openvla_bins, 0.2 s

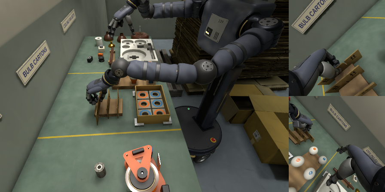R -115 -328 818, -4 74 67, -94 21 -28, 96, tips 15 -12 123, 23 106 124, 6 106 125, -10 41 66, -21 39 60. L -215 14 725, -12 73 67, 99 13 4, 2, tips 15 -36 125, 21 -53 126, 4 -52 125, -12 -56 122, -28 -58 109. Camera 574, 4 -74 -67

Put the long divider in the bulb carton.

128 128 128 128 128 128 255 128 128 128 128 128 128 128 128 128 128 128 128 128 128 128 128 126 127 128 128 128 0 128 127 127 128 129 128 128 127 128 128 132 128 128 132 128
